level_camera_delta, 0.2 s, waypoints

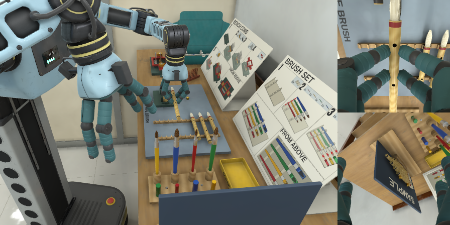R -73 278 351, 26 97 -4, 46 -9 88, 112, tips 19 -66 131, 19 66 131, -19 66 131, -19 -66 131. L 29 468 765, 1 100 -1, 99 -1 11, 6, tips 19 12 129, 19 -11 129, -19 -11 130, -19 12 129. Base. Camera 583, 1 57 82, 100 -2 0

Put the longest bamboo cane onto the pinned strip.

R500500500500500500500r500500500 L490463558501500501494t500480490i500530480m500532478r500468479 B500500500
